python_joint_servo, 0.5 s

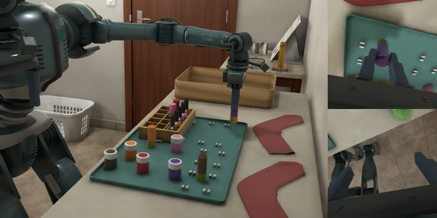R joints 118 76 -89 128 -67 107 -125, 310 -301 270, 0 0 -100, 0 -100 0, 110. L joints 83 53 -83 68 -95 91 26, 547 404 110, 0 0 -100, 18 -98 0, 23. Torso joints 383. Base. Camera 886 -786 520, -43 84 -33, 89 46 2
right.servo_j([2.053, 1.326, -1.560, 2.233, -1.172, 1.869, -2.173])
right.gripper.move(0.110)
left.servo_j([1.454, 0.921, -1.441, 1.194, -1.654, 1.580, 0.445])
left.gripper.move(0.023)
torso.move(0.383)
base.move(0.000, 0.000, 0.000)

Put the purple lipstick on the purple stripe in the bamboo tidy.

right.servo_j([2.056, 1.325, -1.558, 2.230, -1.168, 1.872, -2.173])
left.servo_j([1.539, 1.174, -1.437, 1.721, -1.569, 1.680, 0.722])
left.gripper.move(0.017)
torso.move(0.382)
